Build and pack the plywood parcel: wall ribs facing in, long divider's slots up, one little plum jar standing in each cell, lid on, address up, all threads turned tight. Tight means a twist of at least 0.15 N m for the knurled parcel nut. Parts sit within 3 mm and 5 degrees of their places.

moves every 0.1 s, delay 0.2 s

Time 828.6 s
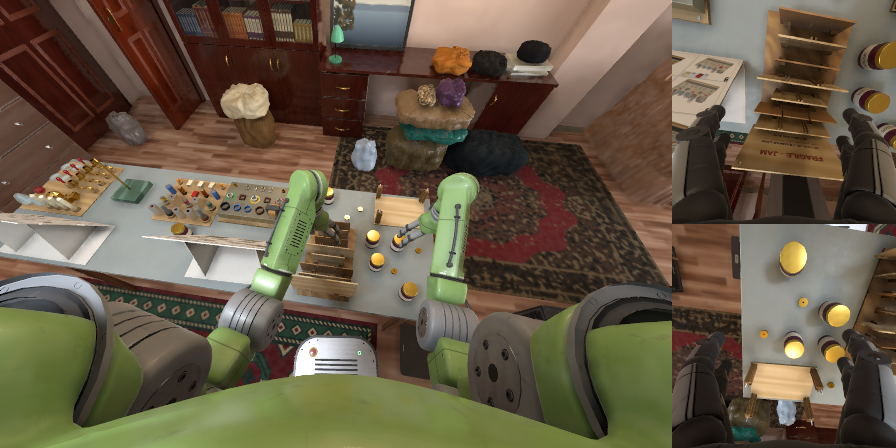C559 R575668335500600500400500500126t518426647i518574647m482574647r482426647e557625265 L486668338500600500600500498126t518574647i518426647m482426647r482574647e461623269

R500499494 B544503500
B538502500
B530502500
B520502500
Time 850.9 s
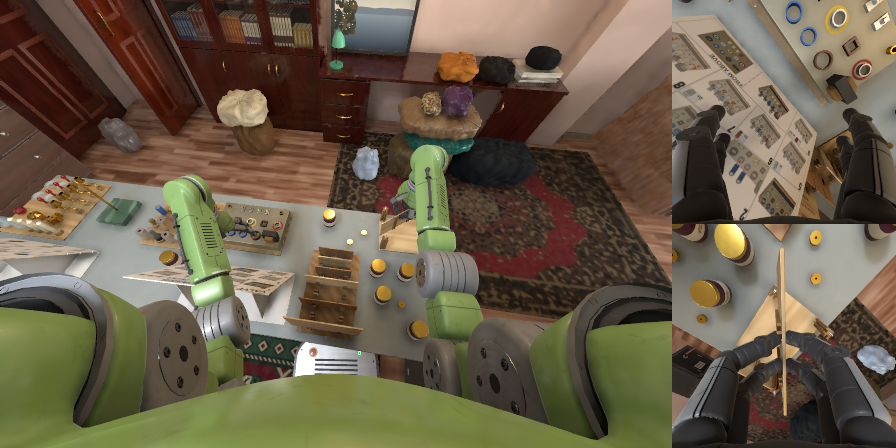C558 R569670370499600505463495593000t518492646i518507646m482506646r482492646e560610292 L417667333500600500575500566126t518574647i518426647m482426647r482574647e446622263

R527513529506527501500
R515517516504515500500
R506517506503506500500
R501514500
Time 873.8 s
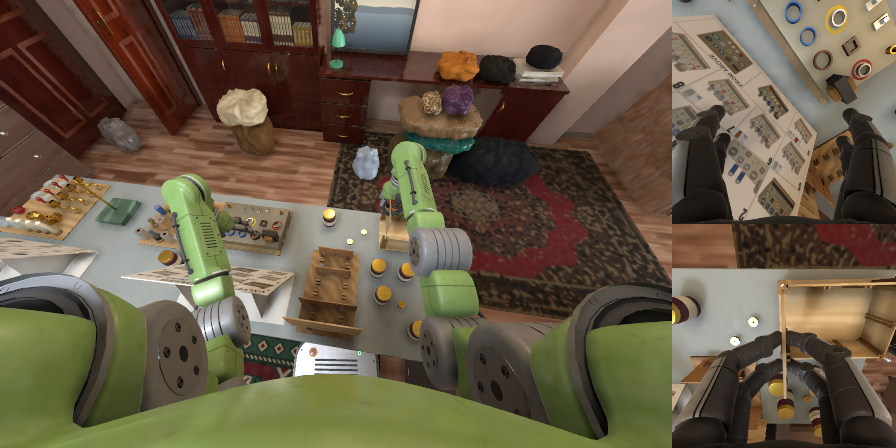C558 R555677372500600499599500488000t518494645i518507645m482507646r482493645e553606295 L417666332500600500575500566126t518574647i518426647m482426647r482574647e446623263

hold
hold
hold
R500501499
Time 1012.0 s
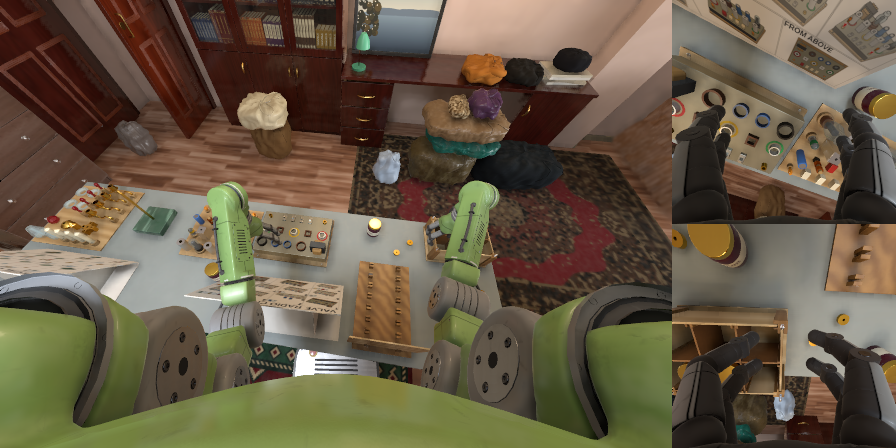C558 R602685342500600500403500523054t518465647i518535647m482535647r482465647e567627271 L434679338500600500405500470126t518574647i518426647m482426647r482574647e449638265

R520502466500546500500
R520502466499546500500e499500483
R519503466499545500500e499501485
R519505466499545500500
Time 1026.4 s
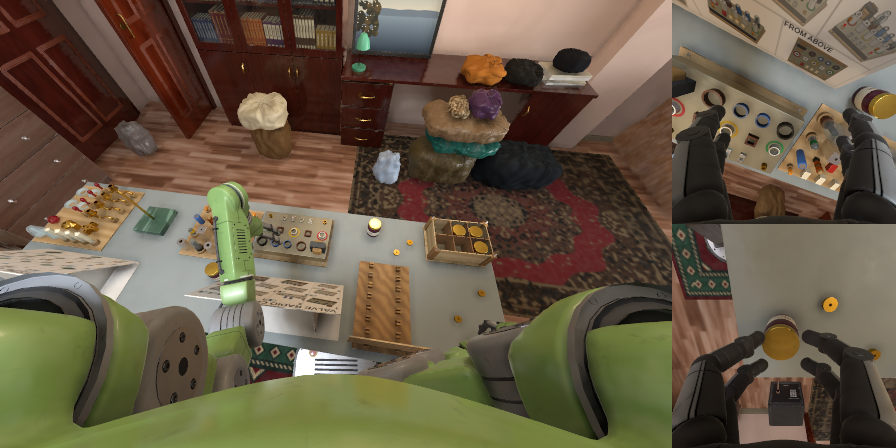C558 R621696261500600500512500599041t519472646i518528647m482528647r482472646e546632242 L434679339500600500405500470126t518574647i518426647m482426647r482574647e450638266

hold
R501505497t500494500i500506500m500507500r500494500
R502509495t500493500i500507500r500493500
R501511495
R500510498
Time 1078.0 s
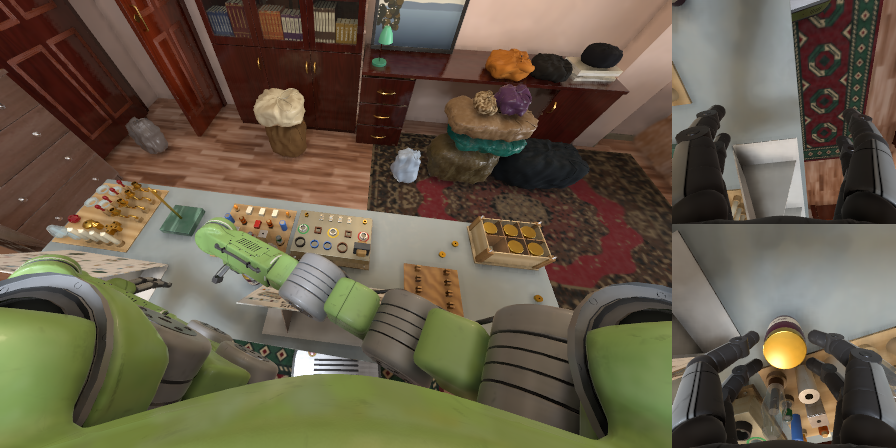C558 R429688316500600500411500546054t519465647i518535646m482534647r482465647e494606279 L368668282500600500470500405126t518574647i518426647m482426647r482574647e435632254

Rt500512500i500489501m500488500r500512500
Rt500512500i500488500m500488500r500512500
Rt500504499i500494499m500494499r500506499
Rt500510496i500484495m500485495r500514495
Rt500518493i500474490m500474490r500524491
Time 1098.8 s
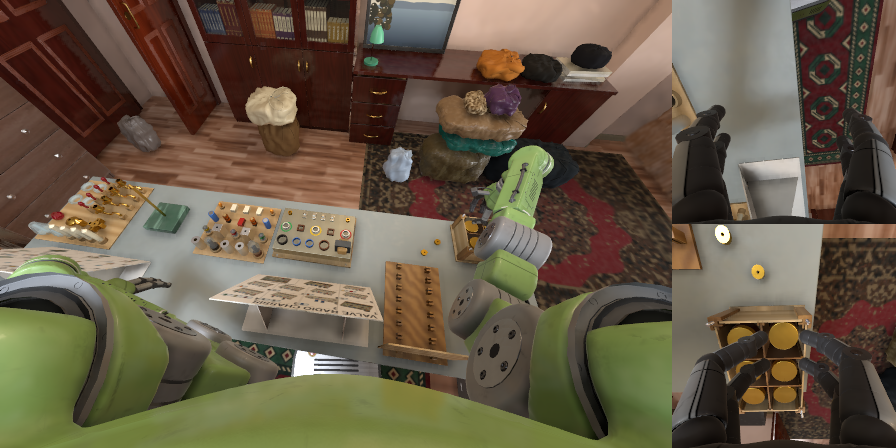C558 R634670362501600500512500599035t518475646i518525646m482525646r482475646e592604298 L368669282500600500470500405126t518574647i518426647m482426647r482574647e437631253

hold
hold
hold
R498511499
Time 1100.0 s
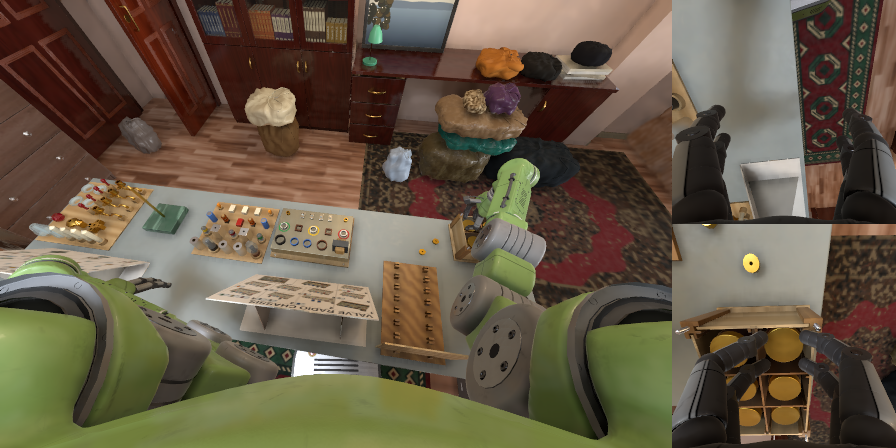C558 R632683362500600500513500599034t518475646i518525646m482525646r482475646e590607299 L367668282500600500470500405126t518574647i518426647m482426647r482574647e434632253

hold
Ri500503502
Rt500499501i500504502
Rt500502501i500501502m500498500r500503500
Rt500504500i500498501m500495500r500505500
Rt500506500i500497501
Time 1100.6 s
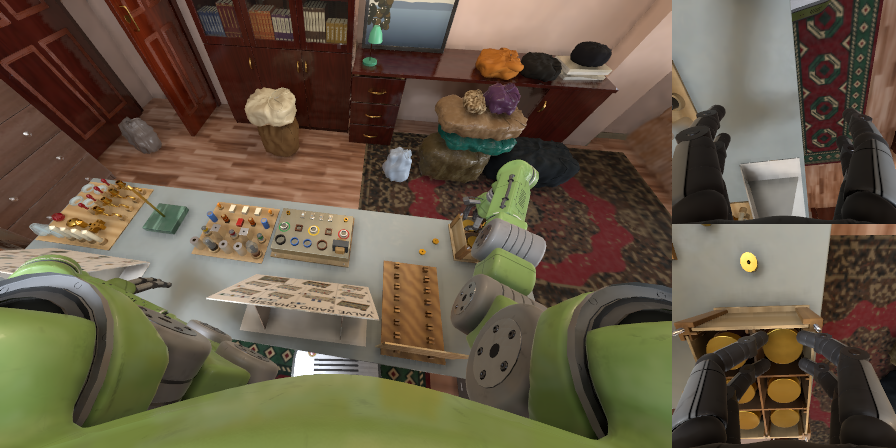C558 R633683363500600501513499599031t518475647i518522646m482525646r482475646e590608299 L367668282500600500470500405126t518574647i518426647m482426647r482574647e434632254

Rt500505500i500497501m500495500r500505500
R498504498t500501500i500500501m500498500r500501500
Rt500505498i500494498m500493498r500507498
Rt500510496i500487495m500486495r500514495
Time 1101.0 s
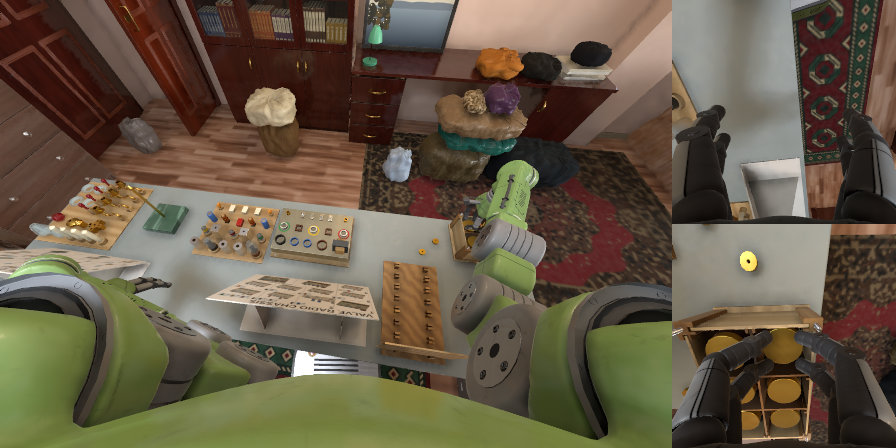C558 R633684362500600501513499599022t518481647i518519646m482521646r482480646e590608299 L367668282500600500470500405126t518574647i518426647m482426647r482574647e434632254

Rt500511496i500485494m500484494r500516494
Rt500506499i500492498m500492498r500508498
Rt500492503i500510504m500509504r500491504
Ri500512505
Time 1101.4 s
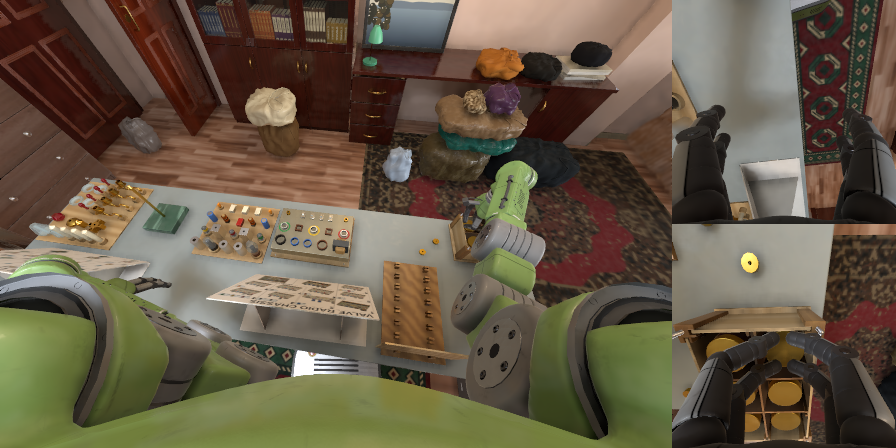C558 R632685362500600500513500599000t518491643i518506642m482507642r482493642e590608299 L367668282500600500470500405126t518574647i518426647m482426647r482574647e434632253

Rt500491503r500491503
Rt500494503m500505502r500495502
Ri500504501m500504501r500496501
R500501500t500496501m500503501r500497501
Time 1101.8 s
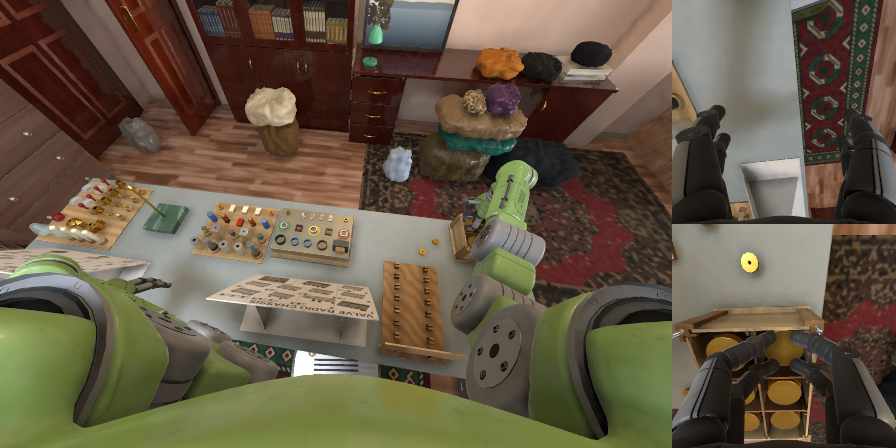C558 R632684362500600500513500599016t518483646i518515646m482516646r482484646e590608299 L367668282500600500470500405126t518574647i518426647m482426647r482574647e434632254

Rt500496501r500497501
R500502499i500503501r500499500
Rt500502499i500504501r500500501
Rt500503499r500500501
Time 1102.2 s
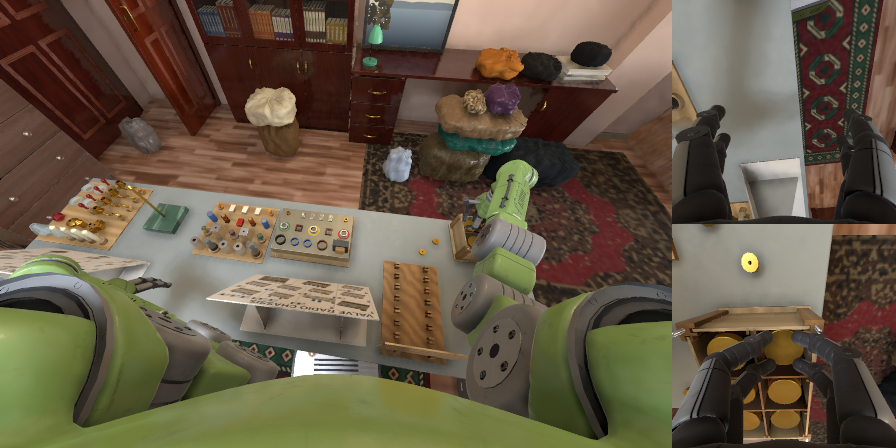C558 R632684362500600500512500599021t518479647i518516646m482518647r482482647e590608299 L367668282500600500470500405126t518574647i518426647m482426647r482574647e434632254

hold
R502504499i500504502m500500501r500499500
R503506499m500499500r500499500
R503504499
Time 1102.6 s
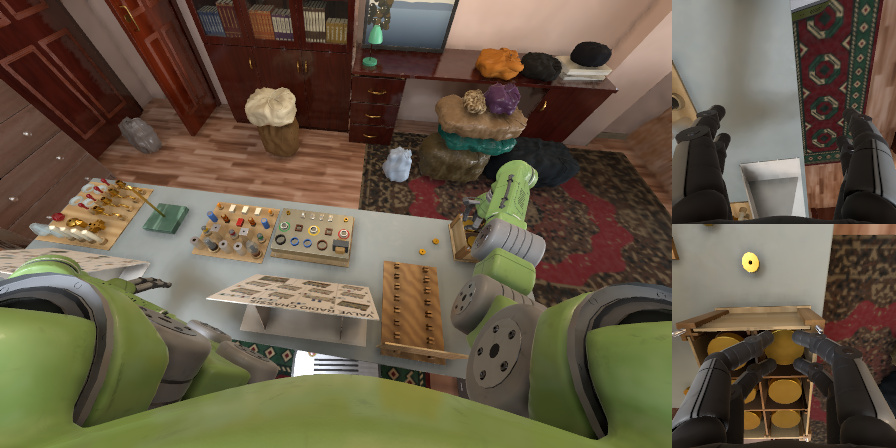C558 R633684362500600500512500599019t518482647i518517646m482518647r482483647e590608300 L367668282500600500470500405126t518574647i518426647m482426647r482574647e434632254

R502502498i500503501
R505502498
R507502498
R506503498
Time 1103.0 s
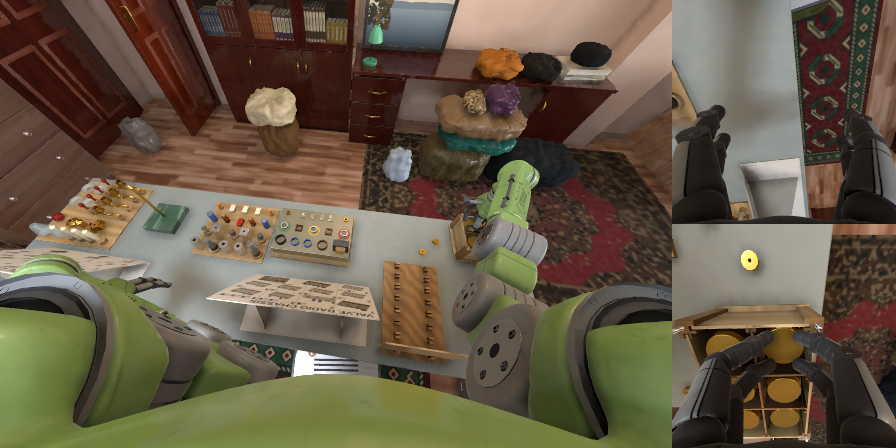C558 R634684362500600500512500599020t518482647i518518647m482517647r482482647e591607299 L367668282500600500470500405126t518574647i518426647m482426647r482574647e434632254

R503504498r500501500
Ri500502501
R500504498
hold
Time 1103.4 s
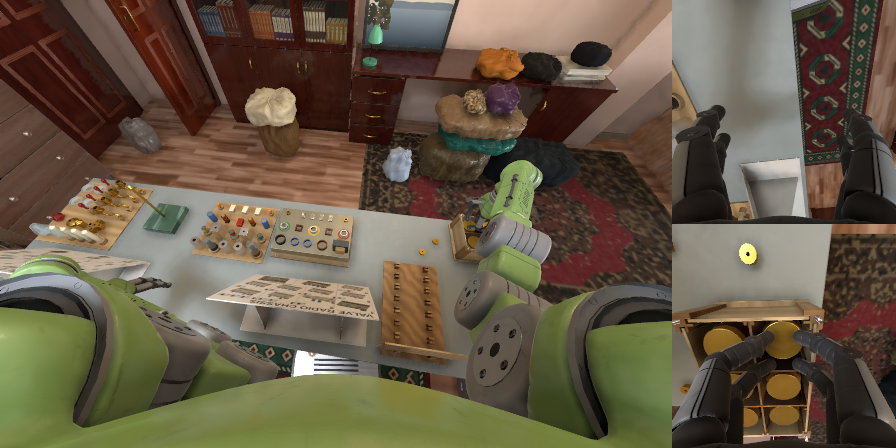C558 R635684362500600500512500599020t518482647i518518647m482517647r482483647e592606300 L367668282500600500470500405126t518574647i518426647m482426647r482574647e434632254

hold
R499501498t500503500i500497500m500497500r500503500
R497499498t500506498i500492497m500492497r500508497
R494499499t500511495i500482493m500483493r500517493
R493499500t500514494i500479491m500480491r500520491
R494501499t500508497i500488495m500488495r500512495
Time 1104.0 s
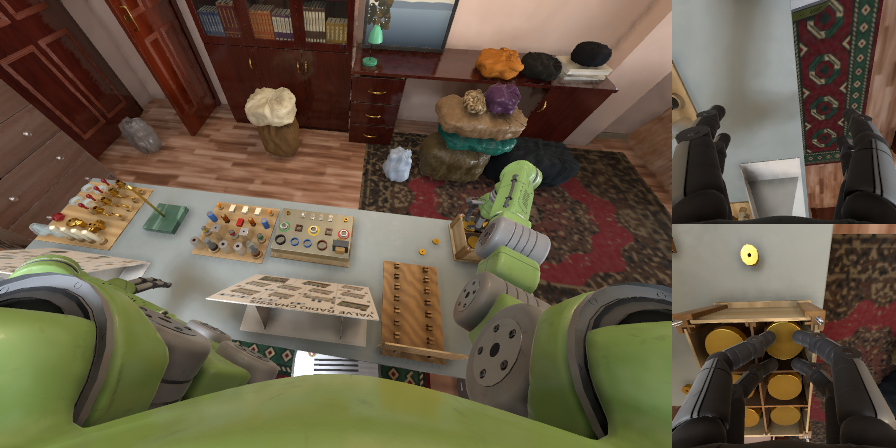C558 R634684362500600500512500599011t518487645i518513645m482512645r482488645e591607299 L367668282500600500470499405126t518574647i518426647m482426647r482574647e434632253

R497503499t500493504i500510505m500508504r500491504
hold
R501503500
R502502499
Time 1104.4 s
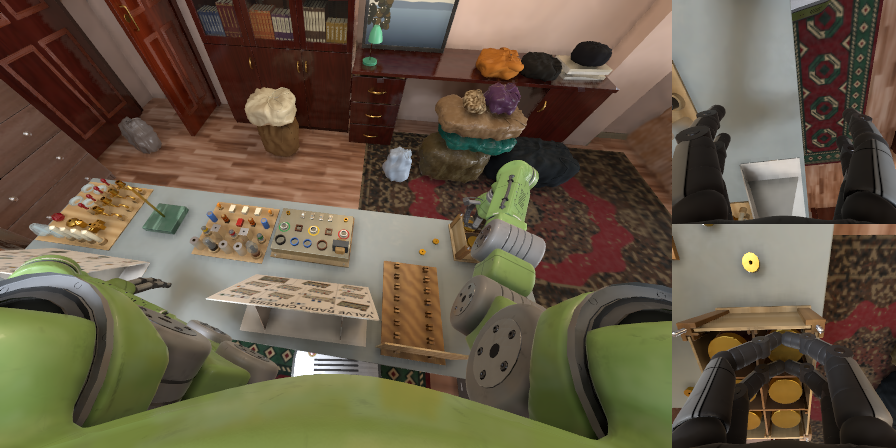C558 R632684362500600500513500599003t518489645i518508644m482509644r482491644e590608299 L367668282500600500470500405126t518574647i518426647m482426647r482574647e434632254

R503503498m500502501
R504503498i500502501
R504503498t500498501m500502501
R504503498i500502501r500499501
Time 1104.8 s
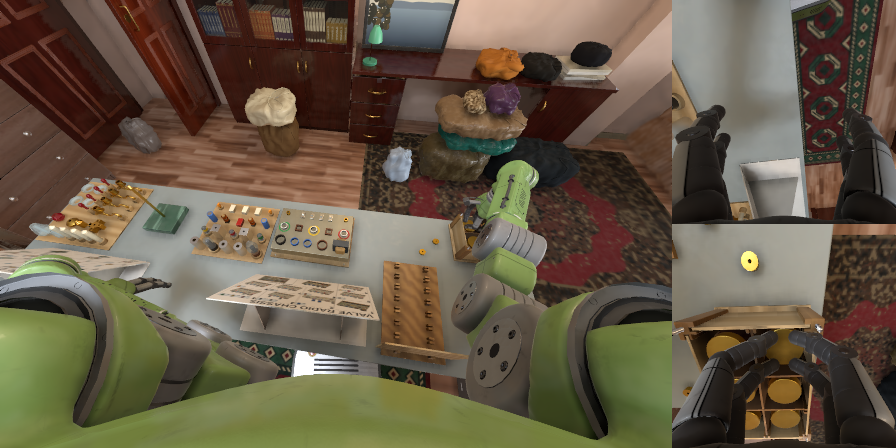C558 R633684362500600500512500599011t518486646i518513646m482513646r482486646e591607299 L367668282500600500470500405126t518574647i518426647m482426647r482574647e434632254

R504503498
Ri500502500m500502500
Ri500502500m500502500
Rt500499500
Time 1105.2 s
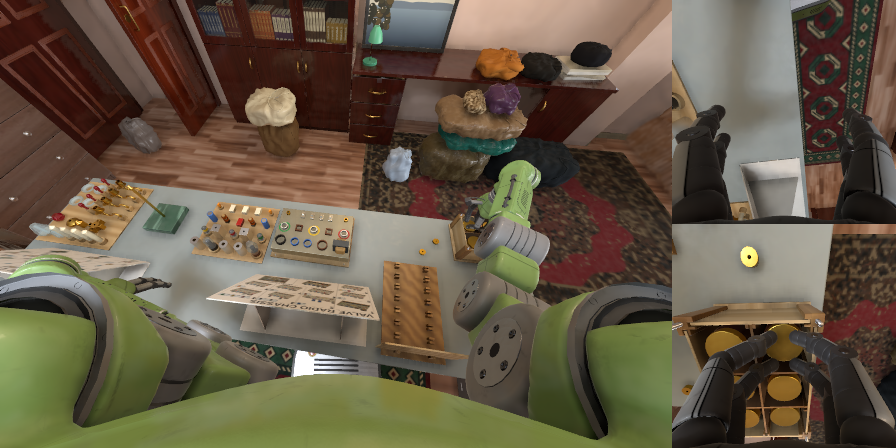C558 R635684362500600500512500599013t519485647i518514647m482514647r482486647e592606300 L367668282500600500470500405126t518574647i518426647m482426647r482574647e434632254

Rm500499500r500499500
R500502499t500496500i500503500m500502500r500496500
R501497499t500490500i500509500m500507500r500489500
R501490497t500483500i500517500m500513500r500482500
R499486490t500482500i500518500m500517500r500482500
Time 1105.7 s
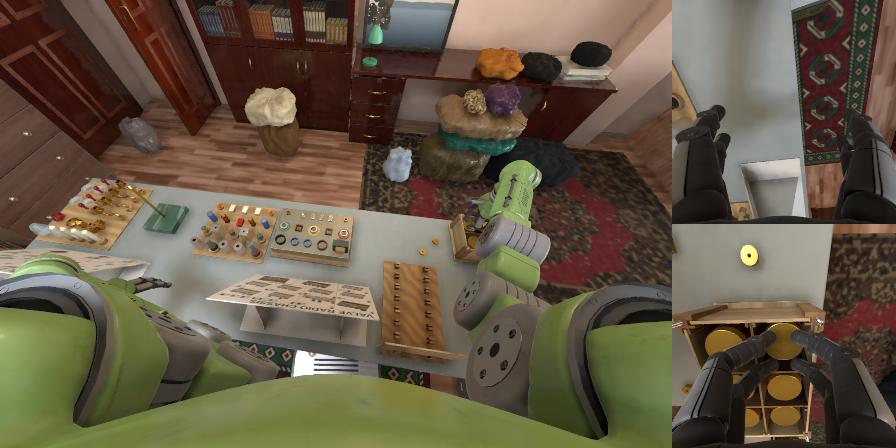C558 R635683362500600500512500599021t519481647i518518646m482517647r482482647e592606300 L367668282500600500470500405126t518574647i518426647m482426647r482574647e434632253

R496486481t500484500i500517500m500518500r500483500
R492491471500500499500t500486500i500516500m500518500r500484500
R491496465500500497500t500485500i500517500m500518500r500483500
R491503466499500498500t500484500i500518500m500519500r500483500
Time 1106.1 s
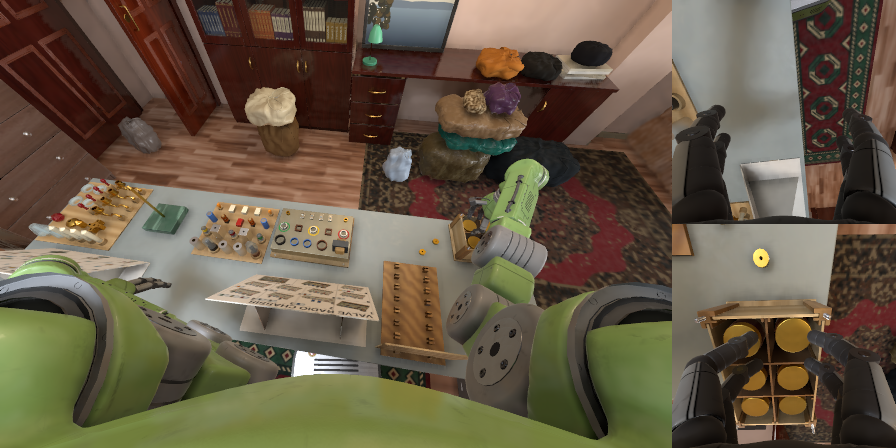C558 R633678355501600501512499599064t519460647i518539647m482538647r482461647e588610292 L367668282500600500470499405126t518574647i518426647m482426647r482574647e434632253

R493506471t500484500i500518500m500519500r500482500
R496510482t500482500i500518500m500519500r500482500
R498513492t500482499i500518499m500518499r500482499
R500513498t500491500m500513499r500487499
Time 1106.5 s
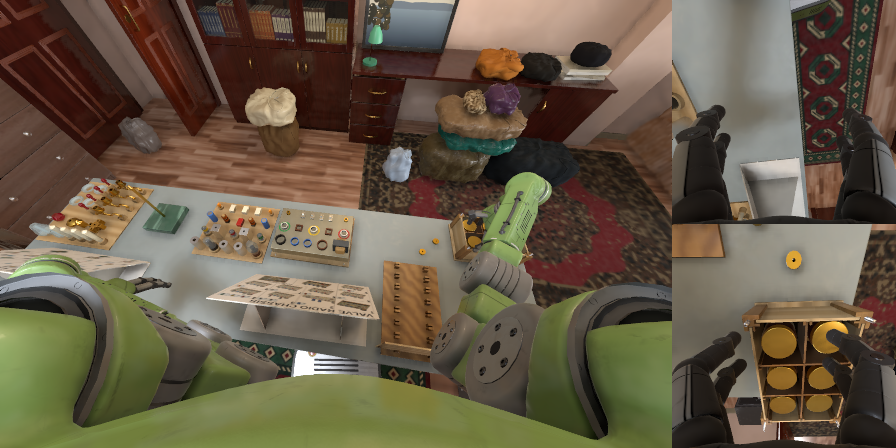C558 R631680344503600500512499599107t519438647i518561647m482561647r482439647e582616283 L367668282500600500470500405126t518574647i518426647m482426647r482574647e434632254

R500512499t500494500
R500509499i500502500m500502500
R500507499
R500504499
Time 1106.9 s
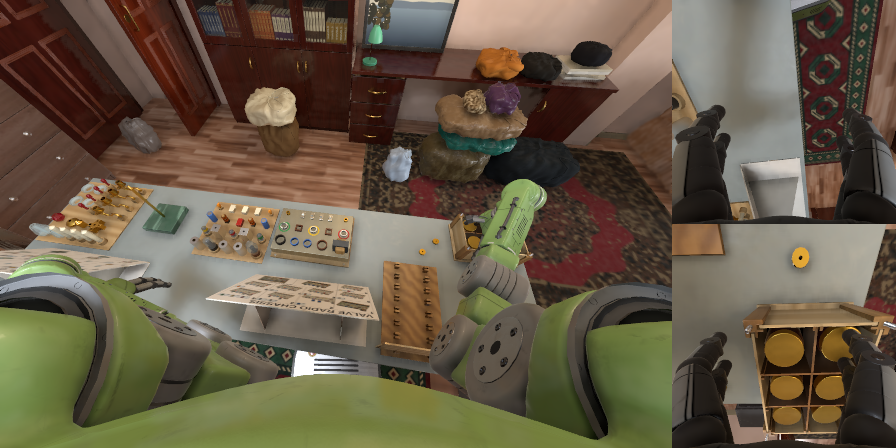C558 R630684344502600499513500599126t519427647i518574646m482574646r482426646e582617282 L367668282500600500470499405126t518574647i518426647m482426647r482574647e434632253

hold
R501503499
R503503499
R504503498i500499501
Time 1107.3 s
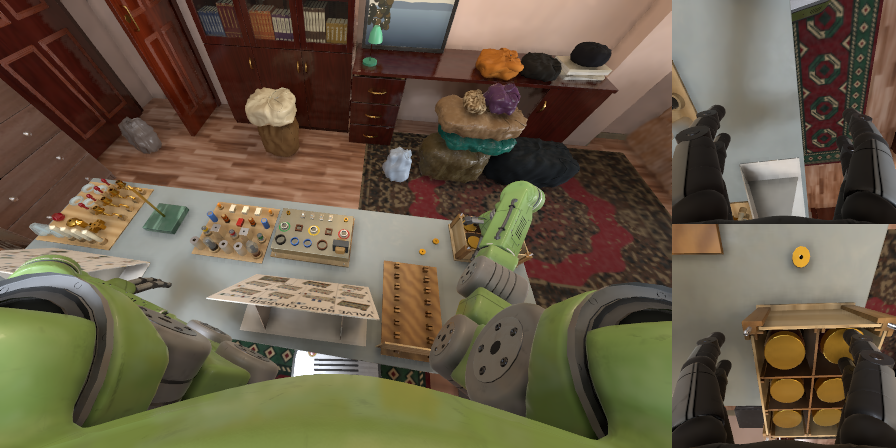C558 R631685344503600500512499599126t519426647i518574646m482575646r482426646e583618283 L367668282500600500470500405126t518574647i518426647m482426647r482574647e434632254

R504503497m500499501
R504503497
R504503498
Rm500498500
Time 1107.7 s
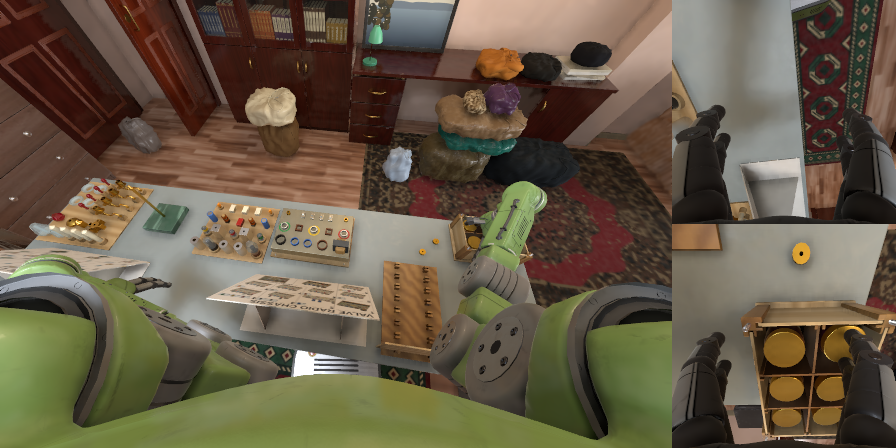C558 R632685344503600501512499599126t519426647i518576646m482575646r482426646e583618283 L367668282500600500470500405126t518574647i518426647m482426647r482574647e434632254

R502502498i500497501
R502500498m500498500
R501496499
R500489501i500497501
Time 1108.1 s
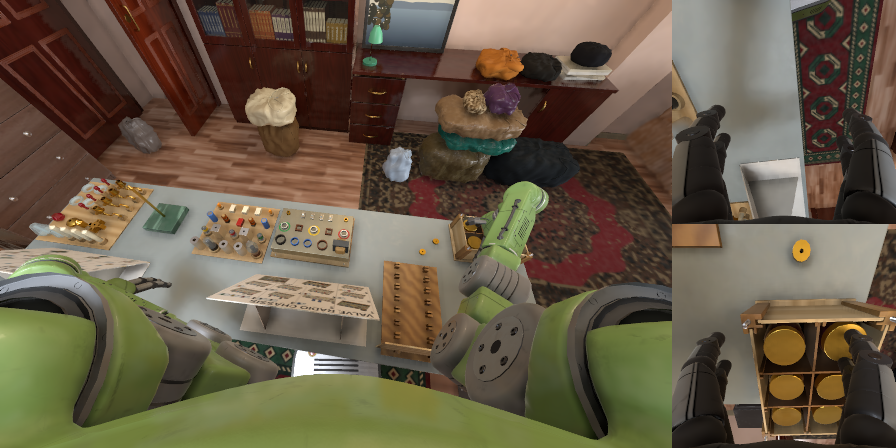C558 R633684343503600500512499599126t519426647i518575646m482574646r482426646e584618283 L367668282500600500470500405126t518574647i518426647m482426647r482574647e434632254

R500482504i500499501
R501481510i500501500m500501500
R502485513
R501492510
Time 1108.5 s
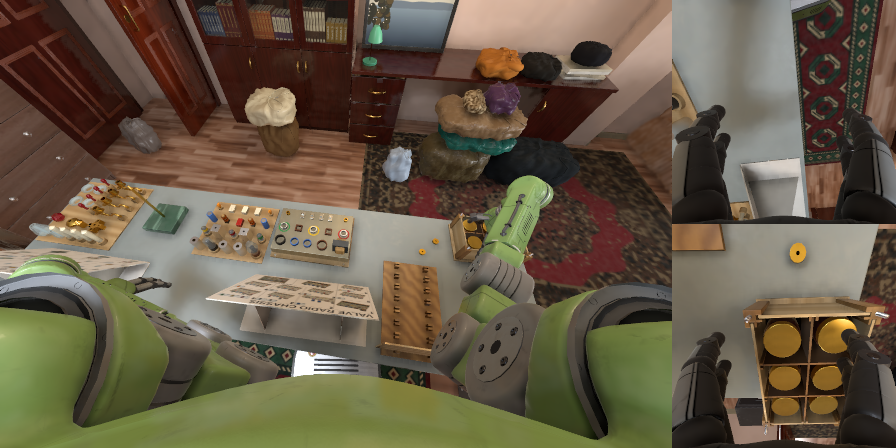C558 R633678346503600500512500599126t519426647i518573647m482573647r482426646e584615284 L367668282500600500470500405126t518574647i518426647m482426647r482574647e434632254

hold
hold
hold
hold
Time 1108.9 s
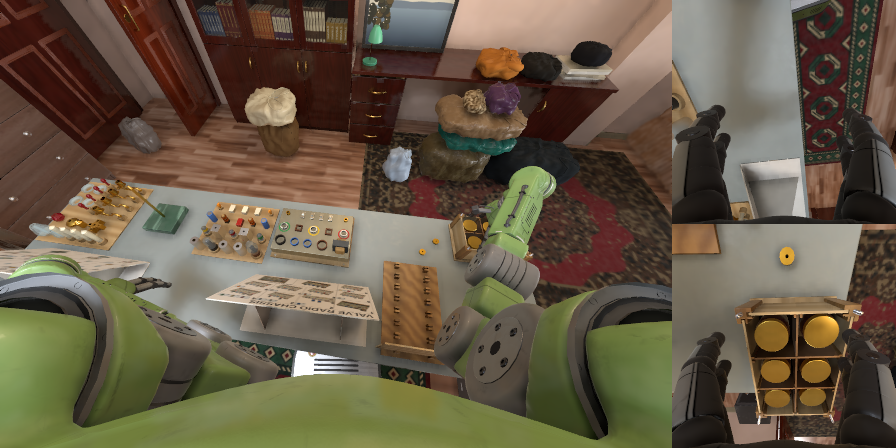C558 R633676348503600499513500599126t519426647i518574647m482574647r482426646e585612286 L367668282500600500470499405126t518574647i518426647m482426647r482574647e434632253

R500501504501500501500t500506499i500495499m500494500r500506500
R500503510501500503500t500511499i500489499m500489500r500512500
R501504516t500511500i500489500m500488500r500512500
R501505518t500510500i500489500m500489500r500512500
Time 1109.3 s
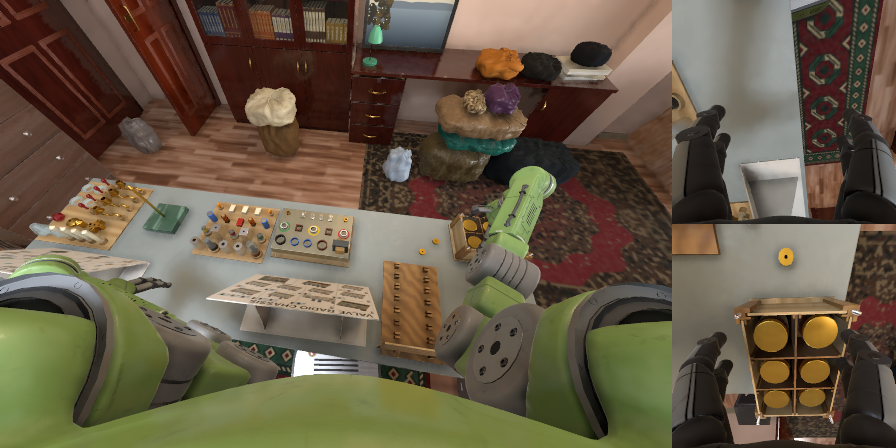C558 R633676349502600500512500599125t519430647i518570647m482570647r482430647e586612287 L367668282500600500470500405126t518574647i518426647m482426647r482574647e434632254

R500505519t500507500i500488500m500489500r500512500
R500506518t500505500i500489500m500489500r500512500
R500506515t500505500i500489500m500489500r500512500
R500505511t500507500i500488500m500489500r500512500
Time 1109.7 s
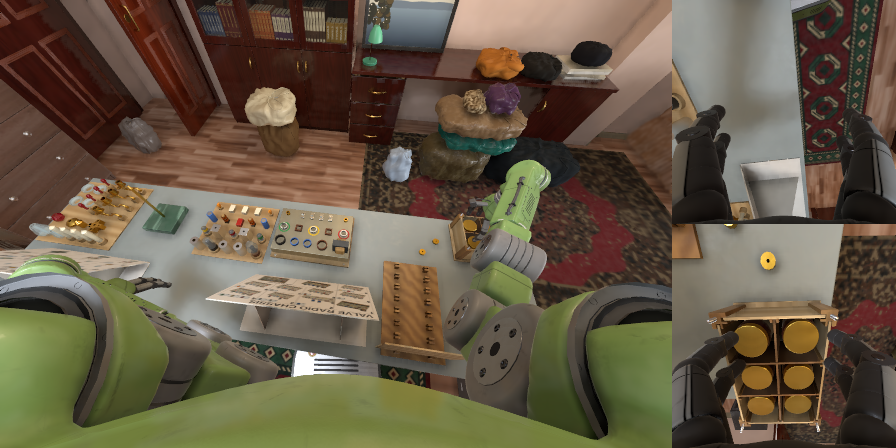C558 R633678357500600500513500599097t519442647i518555647m482555647r482446647e588609293 L367668282500600500470500405126t518574647i518426647m482426647r482574647e434632253

R500505507t500508500i500488500m500489500r500512500
R500505504t500509500i500488500m500488500r500512500
R500505502t500509500i500488500m500488500r500512500
R500504500t500509500i500488500m500488500r500512500
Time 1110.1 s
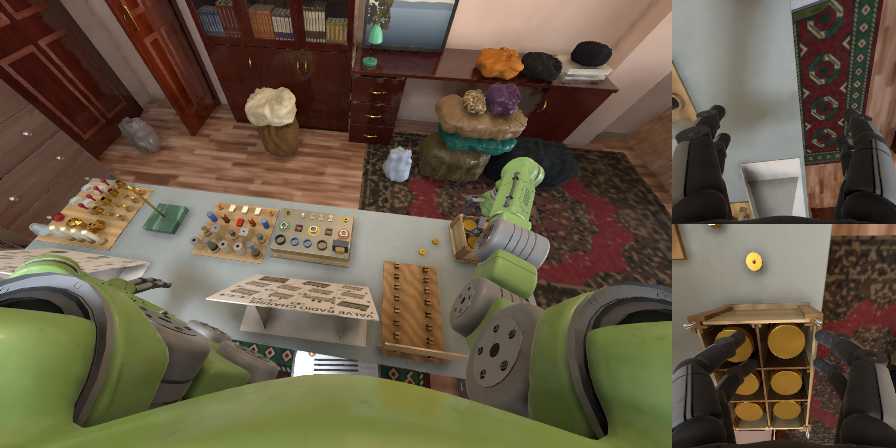C558 R633681362500600500513500599072t519452647i518540647m482540647r482462647e590606299 L367668282500600500470500405126t518574647i518426647m482426647r482574647e434632253

R500502499t500508500i500488500m500488500r500512500
R500502499t500511500i500494500m500489500r500505500
Rt500512500i500500499m500494500r500505500
R500503498t500512500m500496500
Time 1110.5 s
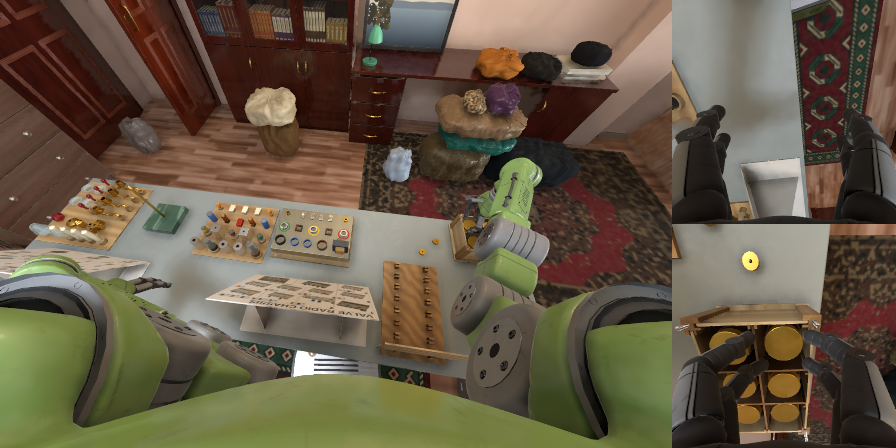C558 R633682362500600501513499599053t519462647i518531647m482528647r482474647e590606299 L367668282500600500470500405126t518574647i518426647m482426647r482574647e434632253

Rt500501499i500494499m500496499r500504499
Rt500501499i500487498m500491497r500508498
R500502499t500500499i500487498r500507498
R500503498
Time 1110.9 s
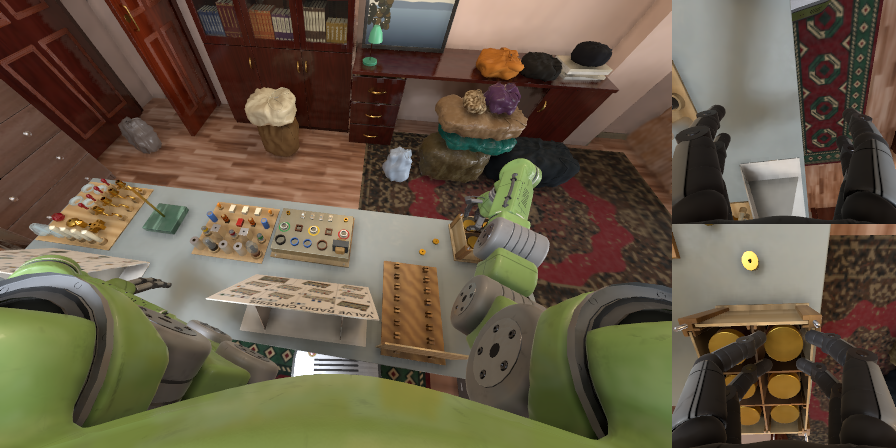C558 R633682362500600501513499599044t519471646i518531647m482520646r482479646e591606299 L367668282500600500470500405126t518574647i518426647m482426647r482574647e434632253

hold
hold
hold
hold
hold
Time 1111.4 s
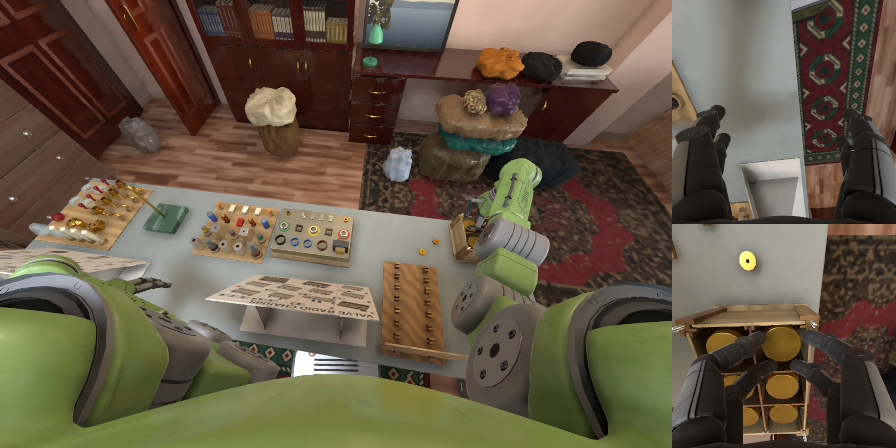C558 R633682363500600501513499599040t519473646i518529647m482515644r482484645e591606299 L367668282500600500470500405126t518574647i518426647m482426647r482574647e434632253

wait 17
R500502496
R500500496
R500498497
R500497497
R499497497
Rt500505499i500492498m500498499r500504499
R500500499t500500501i500503502m500508503r500494502
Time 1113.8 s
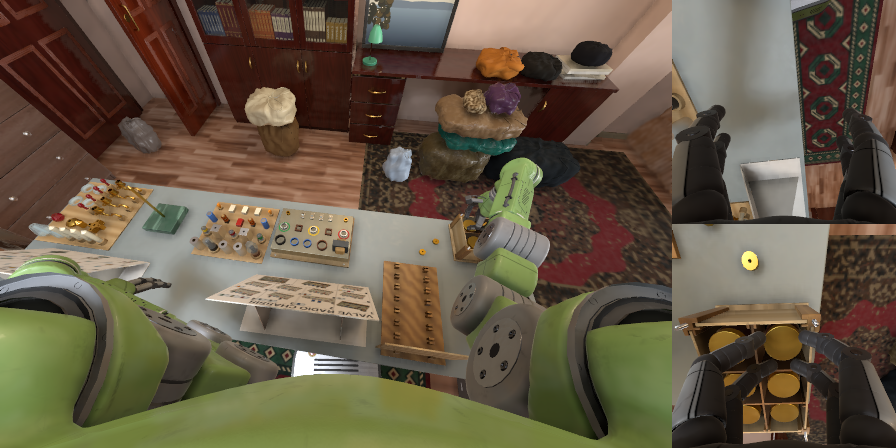C558 R633681362500600500513500599032t519473646i518521645m482515644r482484645e590606298 L367668282500600500470500405126t518574647i518426647m482426647r482574647e434632253

R500503499t500503501m500508503r500493502
R500505499t500499501i500502502m500504502r500496502
R500505499t500506498i500491497m500492497r500508497
R500505499t500502500i500501500m500502500r500498500
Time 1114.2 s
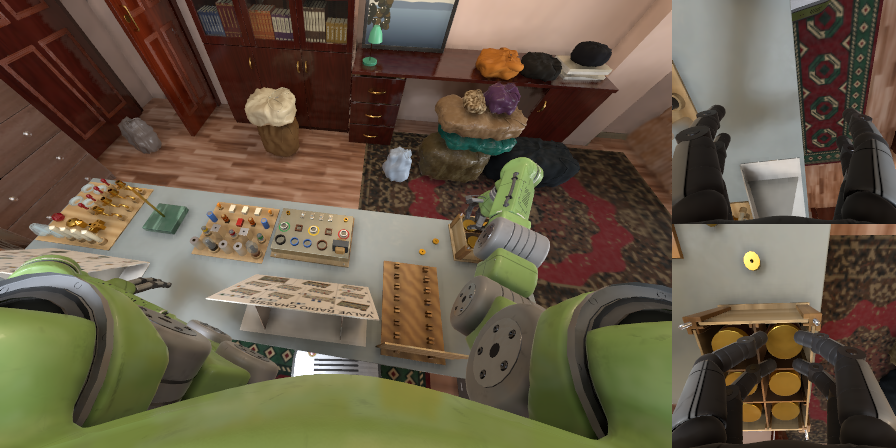C558 R633681362500600500513500599030t519475646i518521646m482520646r482481646e591606299 L367668282500600500470500405126t518574647i518426647m482426647r482574647e434632254

R500504499
R500503499
hold
hold
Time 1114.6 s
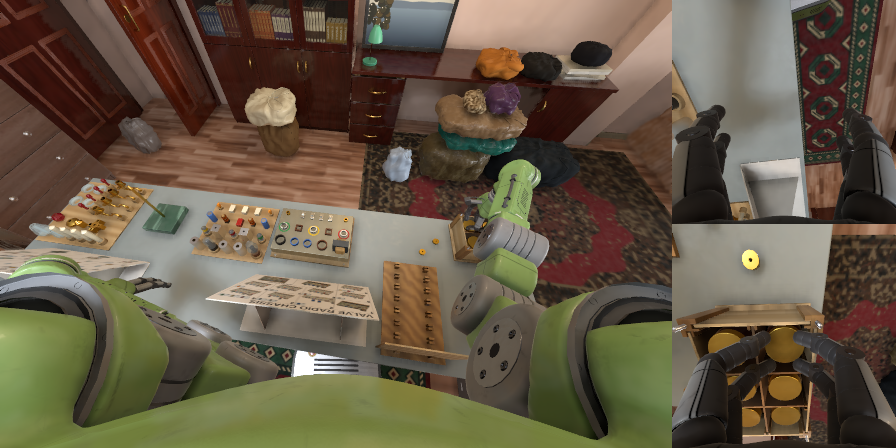C558 R633683362500600500512500599026t519478646i518520646m482520646r482480646e591606299 L367668282500600500470500405126t518574647i518426647m482426647r482574647e434632253

hold
R499502500
R499504500
R499505500
R499506499
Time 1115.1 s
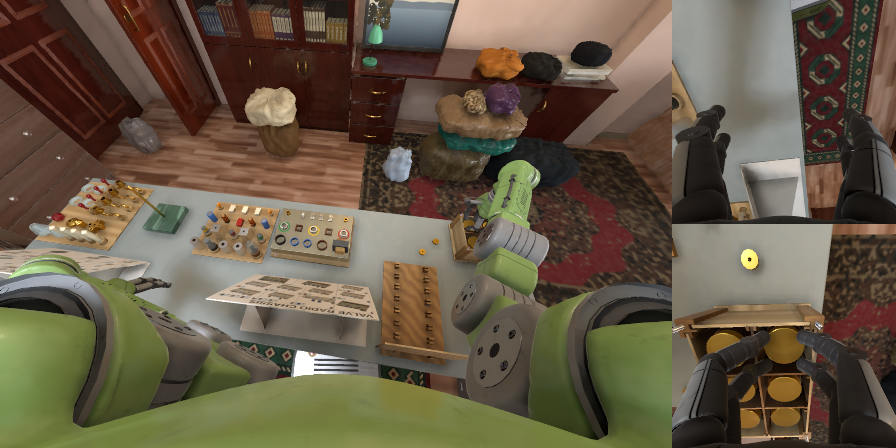C558 R633684362500600500512500599028t519478646i518522646m482522646r482478646e591606299 L367668282500600500470500405126t518574647i518426647m482426647r482574647e434632253

Ri500503501
hold
Ri500505502
hold
Ri500506502
Ri500507502
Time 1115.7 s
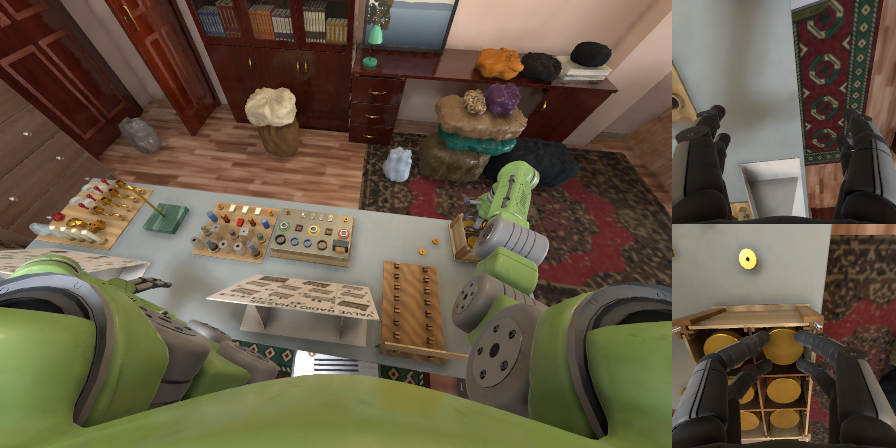C558 R634684363500600501513499599026t519478646i518520646m482522646r482478646e591607300 L367668282500600500470500405126t518574647i518426647m482426647r482574647e434632254

Rt500502500i500502502m500498500r500502500
Rt500504500i500498501m500495500r500504500
Rt500504500
Rt500502500i500498500m500497499r500505499
R499505498t500508497i500489496m500488495r500514495
Rt500514494i500481492m500479491r500523491
hold
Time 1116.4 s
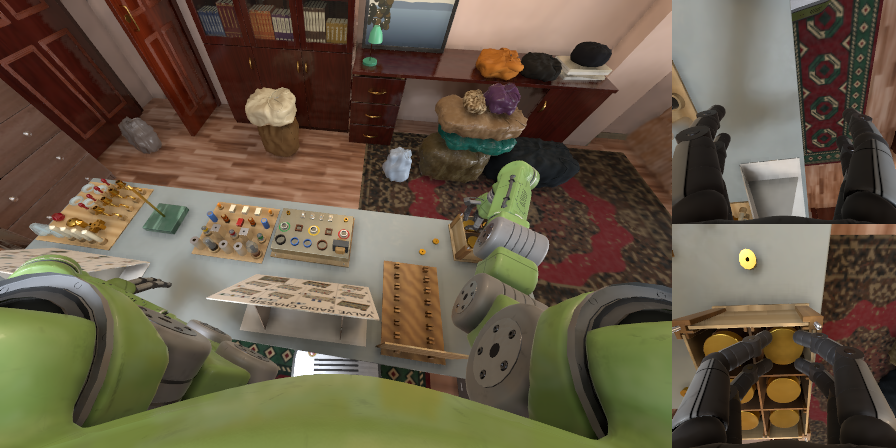C558 R634684363500600501513499599022t519480647i518518646m482520647r482478647e591607300 L367668282500600500470500405126t518574647i518426647m482426647r482574647e434632254

Ri500491496r500520492
Rt499510496i500499500m500478491r500517493
Rt499508497i500503502m500479492r500515494
Ri500504502m500480492r500514494
